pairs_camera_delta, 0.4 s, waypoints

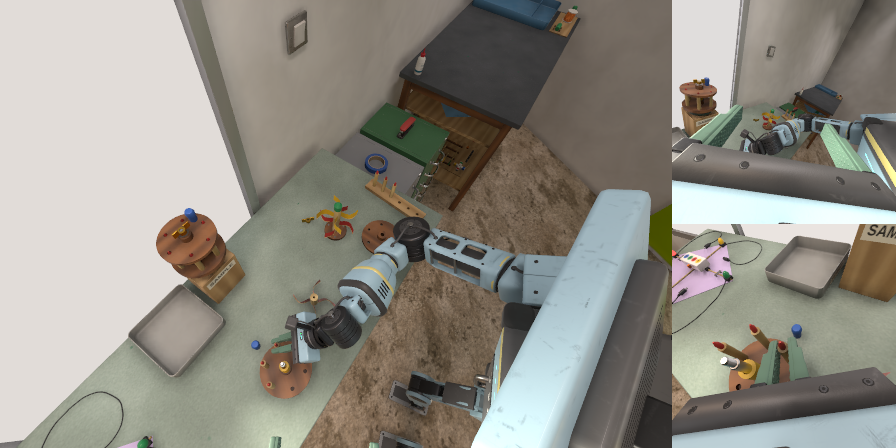R -151 313 786, -79 39 47, -13 -86 49, 13. L -15 276 371, 5 -79 61, 100 2 -6, 110. Base. Camera 1757, 5 -51 -86

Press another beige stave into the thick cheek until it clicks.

R: position x=-1 y=+10 z=+18 rotation rx=-0.1 ry=+0.1 rz=+0.1 grip=-13 | L: position x=+0 y=+0 z=+0
